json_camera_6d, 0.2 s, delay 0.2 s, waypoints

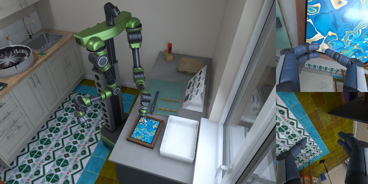R -480 283 1749, 21 89 41, 74 13 -66, 84, tips 0 -51 146, 12 50 147, -12 50 147. L 47 244 1763, 0 66 75, -26 73 -63, 12, tips 0 15 129, 12 -14 131, -12 -14 131. Base. Camera 1443, -3 -74 -67
{"right": {"position": [-0.480, 0.283, 1.749], "rotation": [0.635, -0.442, 0.633, 0.743, 0.129, -0.656], "gripper": 0.084, "thumb": [0.000, -0.051, 0.146], "index": [0.012, 0.050, 0.147], "middle": [-0.012, 0.050, 0.147]}, "left": {"position": [0.047, 0.244, 1.763], "rotation": [0.966, 0.193, -0.173, -0.259, 0.730, -0.633], "gripper": 0.012, "thumb": [0.000, 0.015, 0.129], "index": [0.012, -0.014, 0.131], "middle": [-0.012, -0.014, 0.131]}, "base": [0.000, 0.000, 0.000]}

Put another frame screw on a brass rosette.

{"right": {"position": [-0.479, 0.282, 1.749], "rotation": [0.631, -0.444, 0.636, 0.748, 0.127, -0.652], "gripper": 0.084, "thumb": [0.000, -0.051, 0.146], "index": [0.012, 0.051, 0.147], "middle": [-0.012, 0.050, 0.147]}, "left": {"position": [0.069, 0.213, 1.795], "rotation": [0.966, 0.193, -0.172, -0.258, 0.730, -0.633], "gripper": 0.013, "thumb": [0.000, 0.015, 0.129], "index": [0.012, -0.015, 0.131], "middle": [-0.012, -0.014, 0.131]}, "base": [0.000, 0.001, 0.000]}
